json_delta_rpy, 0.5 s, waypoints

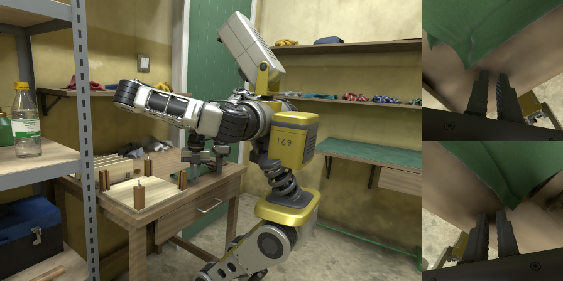R 263 -65 821, 0 0 -100, 77 -64 0, 12. L 270 94 821, -1 1 -100, -76 -65 0, 12. Base. Camera -298 791 1182, 57 -79 -22, -80 -59 6

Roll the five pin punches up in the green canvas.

{"right": {"position": {"x": -9.5, "y": -0.3, "z": 39.6}}, "left": {"position": {"x": -9.7, "y": -0.1, "z": 39.4}}}
